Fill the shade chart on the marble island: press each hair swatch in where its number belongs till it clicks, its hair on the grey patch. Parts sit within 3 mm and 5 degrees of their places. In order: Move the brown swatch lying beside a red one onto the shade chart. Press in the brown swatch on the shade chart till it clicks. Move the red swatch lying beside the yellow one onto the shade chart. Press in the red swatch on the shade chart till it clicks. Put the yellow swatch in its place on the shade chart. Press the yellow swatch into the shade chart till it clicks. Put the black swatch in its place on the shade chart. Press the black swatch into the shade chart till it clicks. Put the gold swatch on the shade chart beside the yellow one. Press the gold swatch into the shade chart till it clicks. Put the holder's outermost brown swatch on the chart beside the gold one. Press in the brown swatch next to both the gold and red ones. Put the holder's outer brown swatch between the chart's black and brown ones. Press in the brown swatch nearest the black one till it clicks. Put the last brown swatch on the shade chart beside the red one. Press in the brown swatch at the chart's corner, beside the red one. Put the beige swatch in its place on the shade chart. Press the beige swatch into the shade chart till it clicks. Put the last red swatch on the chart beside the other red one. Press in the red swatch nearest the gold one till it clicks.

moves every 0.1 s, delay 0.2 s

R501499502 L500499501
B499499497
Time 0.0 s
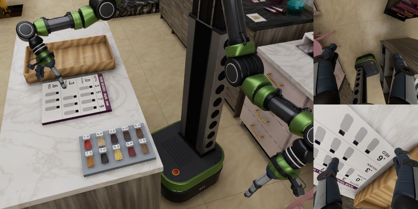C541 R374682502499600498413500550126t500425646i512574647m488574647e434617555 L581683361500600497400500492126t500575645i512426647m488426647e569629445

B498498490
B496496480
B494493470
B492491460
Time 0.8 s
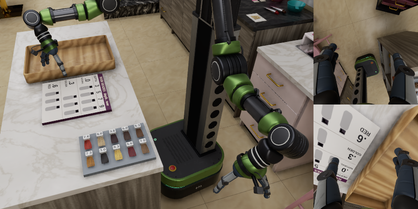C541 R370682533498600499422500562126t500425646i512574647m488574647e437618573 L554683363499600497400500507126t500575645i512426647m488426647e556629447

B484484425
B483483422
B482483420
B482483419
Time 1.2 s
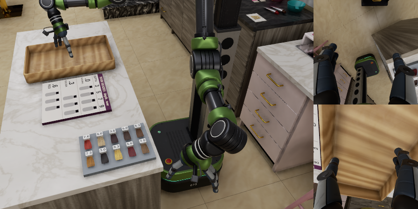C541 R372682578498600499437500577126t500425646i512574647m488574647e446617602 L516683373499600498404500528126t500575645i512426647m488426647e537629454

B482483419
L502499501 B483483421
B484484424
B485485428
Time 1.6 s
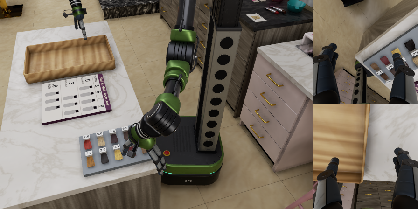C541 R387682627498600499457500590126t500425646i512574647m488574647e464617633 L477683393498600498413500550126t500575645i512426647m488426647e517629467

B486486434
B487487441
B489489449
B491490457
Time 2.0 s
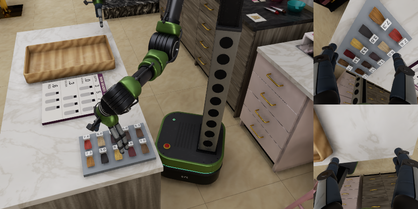C541 R408682666498600500477500597126t500425646i512574647m488574647e486617656 L448683418498600498426500567126t500575645i512426647m488426647e502629483

B493492466
B495495476
B497497486
hold
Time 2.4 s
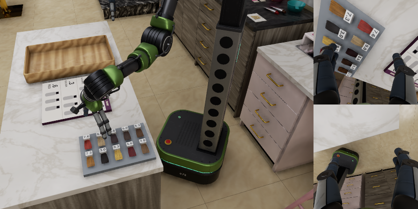C541 R423682684498600500488500599126t500425646i512574647m488574647e502617668 L435683434498600498434500575126t500575645i512426647m488426647e495629494

hold
hold
hold
hold
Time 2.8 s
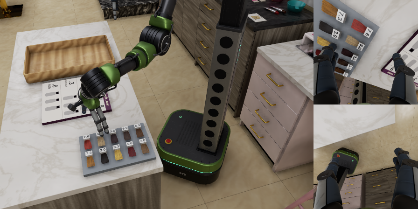C541 R427682688498600500490500600126t500425646i512574647m488574647e505617670 L433683437498600498435500576126t500575645i512426647m488426647e494629496

L504498500499498500500t500497500i500503500m500503500
L506497498499496499500t500489500i500511500m500511500
L509497497498494499500t500488500i500512500m500512500
L512496496498493499500t500489500i500511500m500511500
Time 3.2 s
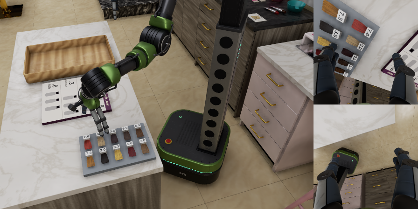C541 R427682688498600500490500600126t500425646i512574647m488574647e505617670 L433683437498600498435500576126t500573646i512428647m488428647e494630497

L515496495497491499500t500489500i500511500m500511500
L517495493497489498500t500489500i500511500m500511500
L518495493496487498500t500489500i500511500m500511500
L520496493496486498500t500489500i500511500m500511500
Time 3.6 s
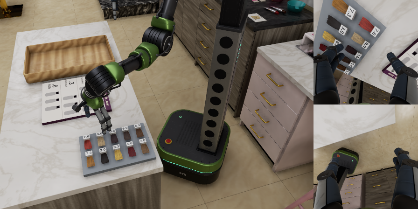C541 R427682688498600500490500600126t500425646i512574647m488574647e505617670 L437682435500600495428503569098t500558646i512443647m488443647e496631498

L520496494496486498500t500489500i500511500m500511500
L520496494496486498500t500489500i500511500m500511500
L520496494496486499500t500489500i500511500m500511500
L521497494496486499500t500489500i500512500m500512500
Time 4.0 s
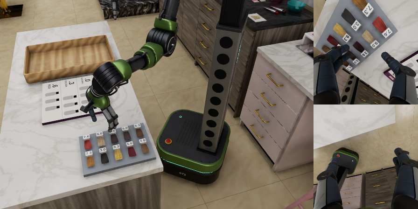C541 R427682688498600500490500600126t500425646i512574647m488574647e505617670 L444681433504600491417508556072t500545646i512456647m488456647e500634501

L521498495496486499500t500488500i500512500m500512500
L521498496496486499500t500488500i500512500m500512500
L521498496495486500500t500489497i500508498m500508498
L521498496495486500500t500497500i500503500m500503500
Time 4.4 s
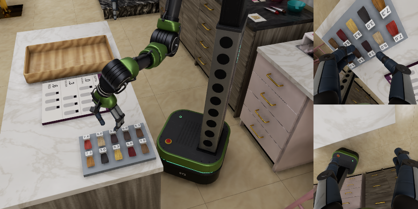C541 R427682688498600500490500600126t500425646i512574647m488574647e505617670 L450680430507599487409511540045t500532646i512469647m488469647e503636505

L520499497496486500500t500491497i500507498m500507498
L520499497496486500500t500480493i500516496m500516496
L521500497496486501500t500496499i500504499m500504499
L521499497495486501500t500507503i500496502m500496502
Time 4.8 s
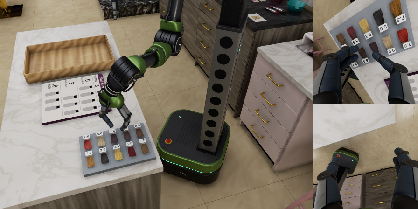C541 R427682688498600500490500600126t500425646i512574647m488574647e505617670 L457680429509598483404513523028t500522644i512477646m488477646e507639509

L521499498496486501500
L521499499496486501500
L521499499496486501500
L521500500495487502500t500501500i500499500m500499500
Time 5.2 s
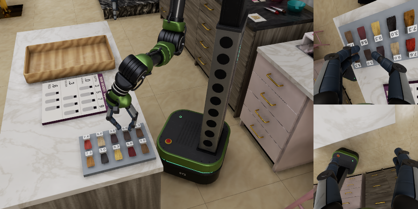C541 R427682688498600500490500600126t500425646i512574647m488574647e505617670 L464680427512597480401513505029t500523645i512477647m488477647e511641514

L520499500495487502500
L521499500495487502500
L520499500495486502500
L519501501495487503500
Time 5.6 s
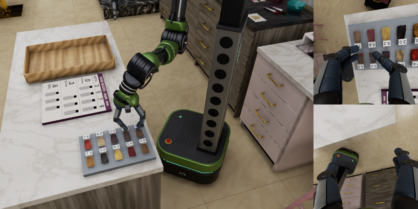C541 R427682688498600500490500600126t500425646i512574647m488574647e504617670 L471680427513596477401510488031t500525646i512476647m488476647e514642519

L516505501496489502500
L513510501497492502500
L508515500
L504519500
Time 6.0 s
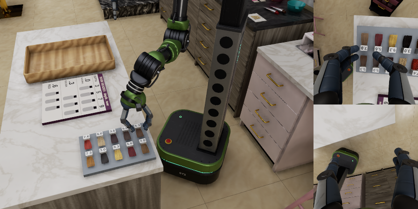C541 R427682688498600500490500600126t500425646i512574647m488574647e504617670 L477681427514596474404506473032t500525646i512476647m488476647e517644525

L502518500
L501516500
L501511501
L501508501
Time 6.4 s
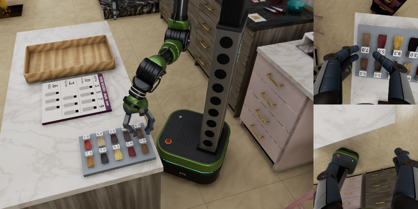C541 R427682688498600500490500600126t500425646i512574647m488574647e504617670 L479687427514595473405506470032t500525646i512476647m488476647e518644527

L501505501
L501504500
L501503500
hold
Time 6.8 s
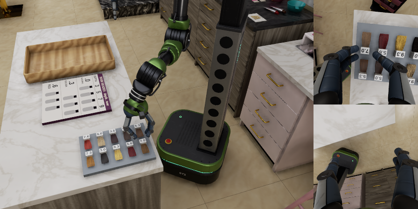C541 R427682688498600500490500600126t500425646i512574647m488574647e504617670 L479690427514595473405506471032t500525646i512476647m488476647e518644527

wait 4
L502499501
hold
hold
hold
L504504500
L505510500
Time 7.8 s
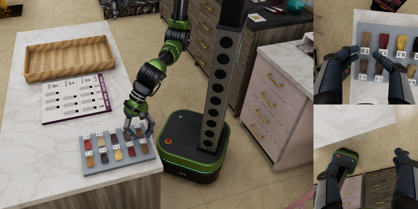C541 R427682688498600500490500600126t500425646i512574647m488574647e504617670 L479691427514595473405506471032t500525646i512476647m488476647e518644527

L506515500
L505516500
L503514500
L502511500
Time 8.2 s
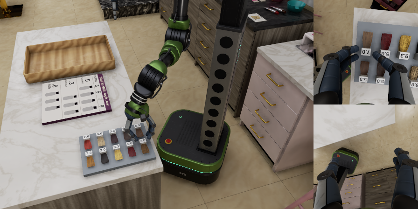C541 R427682688498600500490500600126t500425646i512574647m488574647e504617670 L480694427514595473405506471032t500525646i512476647m488476647e518644528

hold
hold
hold
Lt500495500i500505500m500505500
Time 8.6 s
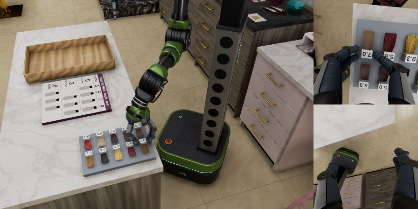C541 R427682688498600500490500600126t500425646i512574647m488574647e504617670 L480698427514595473405506471032t500525646i512476647m488476647e519644528

hold
Lt500495500i500506500m500506500
Lt500498499i500501499m500501499
Lt500494497i500503498m500503498
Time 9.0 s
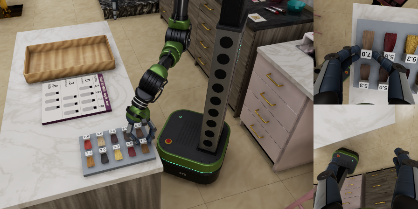C541 R427682688498600500490500600126t500425646i512574647m488574647e504617670 L480698427514595473405506471026t500522646i512479647m488479647e519644528

Lt500490496i500506497m500506497
Lt500488495i500508497m500508497
L502494501t500489496i500509497m500509497
L502488501
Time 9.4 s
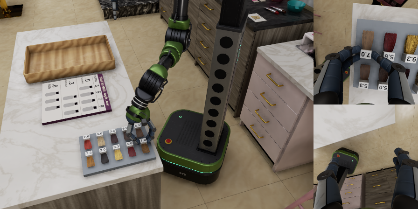C541 R427682688498600500490500600126t500425646i512574647m488574647e504617670 L480698427514595473405506471022t500520645i512481646m488481646e519644528

L502480501t500490497
L501476501
L501481500
L501489500
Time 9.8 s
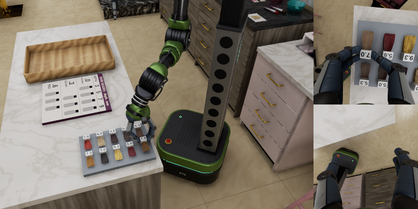C541 R427682688498600500490500600126t500425646i512574647m488574647e504617670 L480695427514595473405506471021t500519644i512481646m488481646e519644528

R501499500
hold
hold
L496491502500501500500
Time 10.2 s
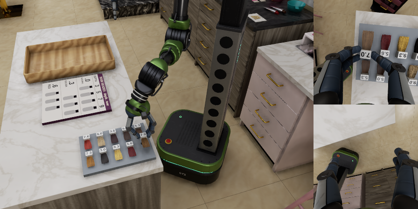C541 R427682688498600500490500600126t500425646i512574647m488574647e504617670 L480690427514595473405506471021t500519644i512481646m488481646e518644528

L490482505500504500500
L481479510500510501500
L474481515500516501500
L469487518500521502500
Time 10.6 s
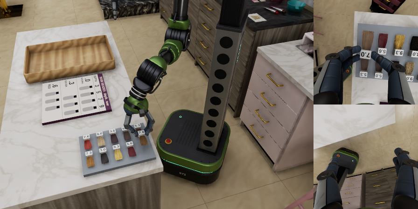C541 R427682688498600500490500600126t500425646i512574647m488574647e504617670 L478687428513595473404506473021t500519644i512481646m488481646e518644528

L467490520500523503500
L467494521500523503500
L468495522500523503500
L468497524501523503500
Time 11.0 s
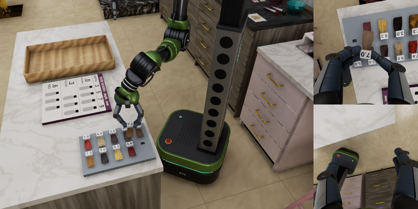C541 R427682688498600500490500600126t500425646i512574647m488574647e504617670 L467682434504595470400503498021t500519644i512481646m488481646e517644528

L469498525501523503500
L470499526501523502500
L470499527500523501500
L471499529499523500500
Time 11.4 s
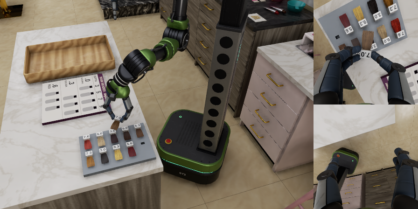C541 R427682688498600500490500600126t500425646i512574647m488574647e504617670 L455682442493595471403501526021t500519644i512481646m488481646e517644528

L471499530499523499500
L473499532499524498500
L474499533499524498500
L475499534498523498500
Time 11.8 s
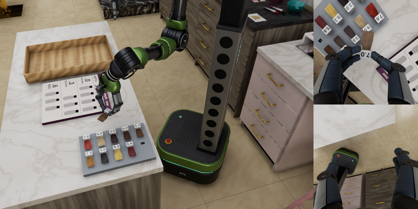C541 R427682688498600500490500600126t500425646i512574647m488574647e504617670 L444682453486595473415502552021t500519644i512481646m488481646e515644529

L476499535498523498500
L477499536498523498500
L478500537498523498500
L480501538499523499500
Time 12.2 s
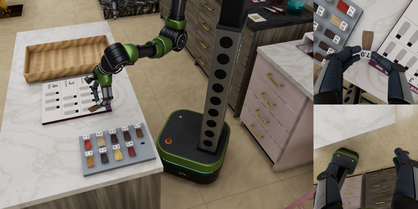C541 R427682688498600500490500600126t500425646i512574647m488574647e505617670 L434682465481595475433506574021t500519644i512481646m488481646e513644529

L481502538499523499500
L483504538500521500500
L485506536500518500500
L488510534500512500500
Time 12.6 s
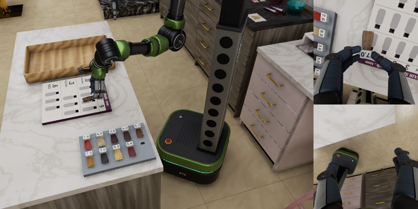C541 R427682688498600500490500600126t500425646i512574647m488574647e505617670 L427682479477595479457509590021t500519644i512481646m488481646e512644530

L490513529
L494514521
L497512512
L500509505
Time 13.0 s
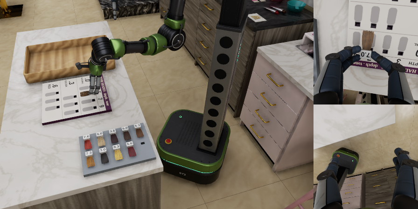C541 R427682688498600500490500600126t500425646i512574647m488574647e505617670 L422686490474595482469509595021t500519644i512481646m488481646e512644532

L501507502
hold
L501502500
hold
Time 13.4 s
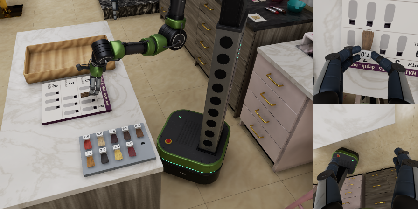C541 R427682688498600500490500600126t500425646i512574647m488574647e505617670 L421690492474595483469509595021t500519644i512481646m488481646e513644533

hold
hold
L500506500
L500513499499500500500
L499516499
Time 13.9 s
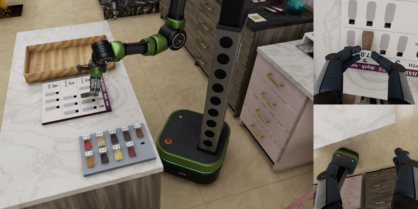C541 R427682688498600500490500600126t500425646i512574647m488574647e505617670 L421690492474595483469509595021t500519644i512481646m488481646e513644533

L500515500
L500511500
L501508500
L501506500
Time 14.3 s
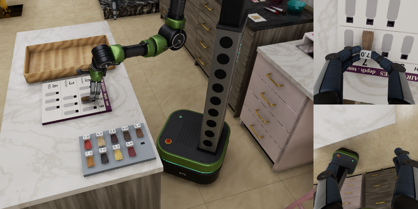C541 R427682688498600500490500600126t500425646i512574647m488574647e505617670 L421696492474595482469510595021t500519644i512481646m488481646e513644533

L501505500
hold
L501501500
hold
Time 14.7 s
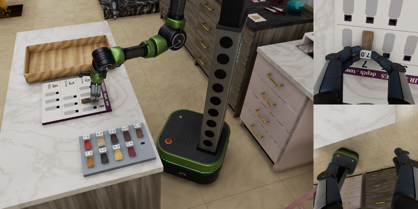C541 R427682688498600500490500600126t500425646i512574647m488574647e505617670 L421698492474595482469510595021t500519644i512481646m488481646e513644533

hold
Lt500495499i500505499m500505499
Lt500499500i500500501m500501500
Lt500501500i500498500m500498500
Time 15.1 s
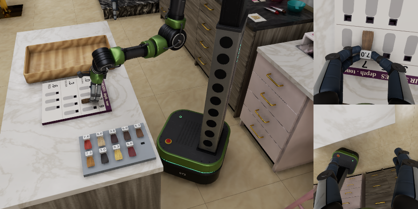C541 R427682688498600500490500600126t500425646i512574647m488574647e505617670 L421698492474595482469510595021t500519644i512481646m488481646e513644533

Lt500502500i500497500m500497500
hold
hold
Lt500501500
Lt500502500
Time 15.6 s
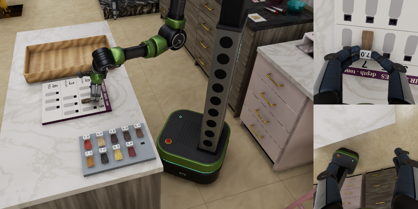C541 R427682688498600500490500600126t500425646i512574647m488574647e505617670 L421699492474595482469510595026t500521645i512478646m488478646e513644533

L501494500
L501485501
L499481503501500501500t500501500m500499500
L495485507504501501500t500501500i500499500
L491492511506502502500m500498500
